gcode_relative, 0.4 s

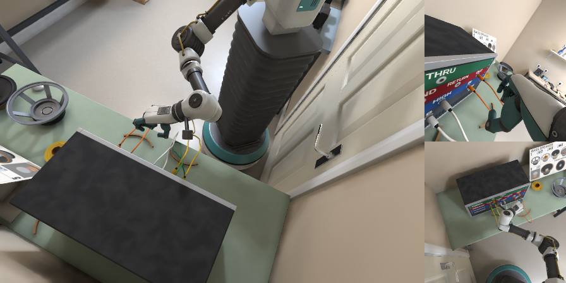R 313 -651 997, 0 -34 -94, -42 -85 31, 27, tips 16 18 106, 16 76 107, 7 44 74, -10 40 66, -21 39 60. Base. Camera 685 -635 1632, -40 25 -88, 32 94 12

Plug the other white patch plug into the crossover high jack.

G91 G1 X-2.0 Y0.9 Z2.6 A-0.6 B0.5 C0.4 S26.6
